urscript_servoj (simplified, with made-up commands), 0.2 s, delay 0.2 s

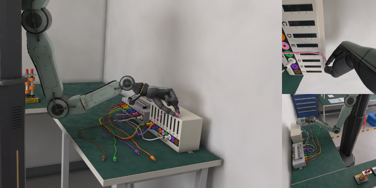R joints 50 9 110 -13 -47 -42, 449 -535 181, -9 -82 -57, 92 -29 27, 0, tips 19 43 148, 22 70 150, 8 54 76, -13 51 68. Torso joints 640. Base. Camera -918 -1265 663, 80 54 -26, 58 -81 8
servoj([0.8722, 0.1612, 1.9223, -0.2299, -0.8221, -0.7386])
rq_move(255)
set_thumb([0.019, 0.043, 0.148])
set_index([0.022, 0.070, 0.150])
set_middle([0.008, 0.054, 0.076])
set_ring([-0.013, 0.051, 0.068])
set_torso([0.640])
set_base([0.000, 0.000, 0.0000])

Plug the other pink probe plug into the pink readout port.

servoj([0.8682, 0.1582, 1.8867, -0.2438, -0.7859, -0.7214])
rq_move(254)
set_thumb([0.020, 0.046, 0.147])
set_index([0.022, 0.067, 0.149])
set_middle([0.008, 0.053, 0.081])
set_ring([-0.013, 0.050, 0.072])
